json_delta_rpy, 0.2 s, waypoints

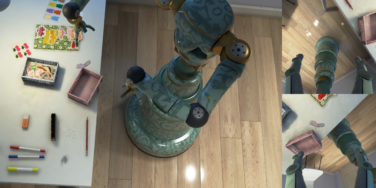R 318 -348 203, -16 25 -96, -99 -7 15, 83, tips 0 -50 96, 0 49 97. L 358 -18 235, 0 0 -100, 0 -100 0, 83, tips 0 50 96, 0 -49 97. Camera 865 349 1669, -34 -22 -91, -72 68 11

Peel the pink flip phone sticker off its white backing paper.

{"right": {"position": {"x": -0.5, "y": 0.2, "z": -22.0}, "thumb": {"thumb_x": 0.0, "thumb_y": 0.1, "thumb_z": 0.0}, "index": {"index_x": 0.0, "index_y": -0.1, "index_z": 0.1}}, "left": {"position": {"x": -0.7, "y": 0.1, "z": -20.8}, "rotation": {"roll": 0.0, "pitch": -0.1, "yaw": 0.0}}}
